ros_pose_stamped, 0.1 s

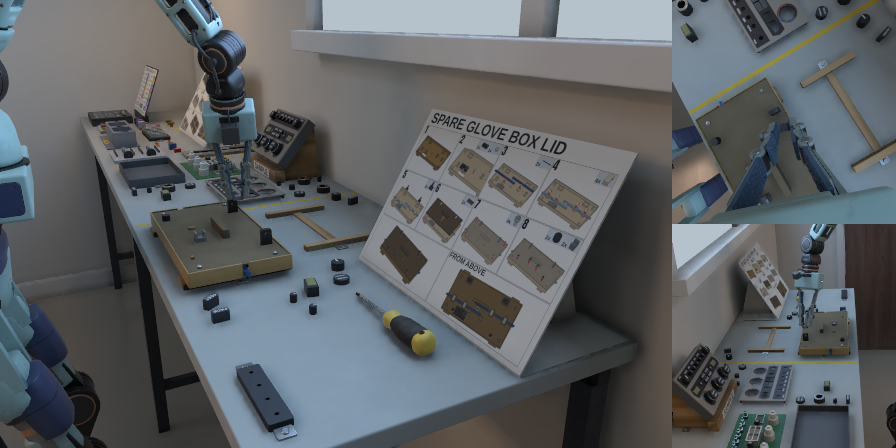R 468 -47 98, 12 30 -95, 96 -28 3, 19. Base. Camera 143 -1172 422, 41 85 -33, 90 -44 -1
pose: {position: {x: 0.4678, y: -0.0465, z: 0.0980}, orientation: {x: -0.789, y: -0.592, z: -0.138, w: 0.084}}
gripper: {position: 0.0192}
base: {forward: 0.0000, left: 0.0000, turn_left: 0.000}

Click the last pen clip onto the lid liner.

pose: {position: {x: 0.4113, y: -0.0669, z: 0.0980}, orientation: {x: -0.741, y: -0.652, z: -0.129, w: 0.098}}
gripper: {position: 0.0003}
base: {forward: 0.0002, left: -0.0002, turn_left: 0.000}
